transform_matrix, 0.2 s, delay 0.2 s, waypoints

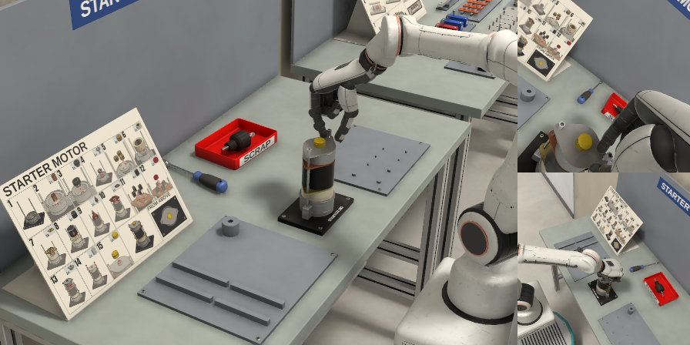R 491 -123 208, 0 0 -100, 100 0 0, 6, tips 22 47 176, 22 86 178, 9 62 105, -14 57 94, -30 55 85. Base. Camera -232 1410 1109, 44 -74 -51, -86 -52 0
matrix: 0.004 1.000 0.002 0.491 1.000 -0.004 -0.004 -0.123 -0.004 0.002 -1.000 0.208; gripper: 0.006; thumb: 0.022 0.047 0.176; index: 0.022 0.086 0.178; middle: 0.009 0.062 0.105; ring: -0.014 0.057 0.094; little: -0.030 0.055 0.085
base: 0.000 0.000 0.000

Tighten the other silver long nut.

matrix: 0.016 1.000 -0.004 0.493 1.000 -0.016 -0.004 -0.145 -0.005 -0.004 -1.000 0.208; middle: 0.009 0.062 0.106
base: 0.000 0.000 0.001
